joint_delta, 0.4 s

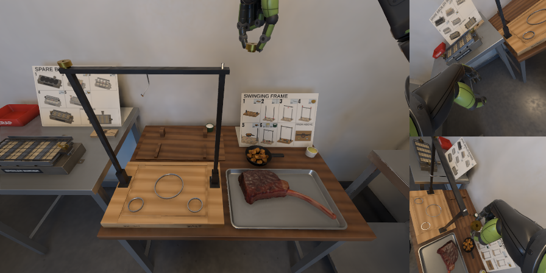R joints 113 24 -61 65 91 -96 7, 536 -106 1344, -2 1 -100, 78 63 -1, 14, tips 15 26 124, 15 66 125, 7 45 62, -10 43 56, -22 42 51. L joints 90 138 -89 113 104 -57 -23, 180 580 1024, -2 -1 -100, -100 -9 2, 42, tips 15 -18 124, 24 -75 125, 7 -76 125, -10 -40 66, -22 -39 60. Torso joints 459. Base. Head 0 41. Camera 105 2 1437, 76 0 -65, 0 -100 0

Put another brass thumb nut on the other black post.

R490417490456466537520486t500509498i502491497m500500500r500500500l501499500 L499502502504500500503501t500500500i500500500m500499500r500500500l501500499 B500500500
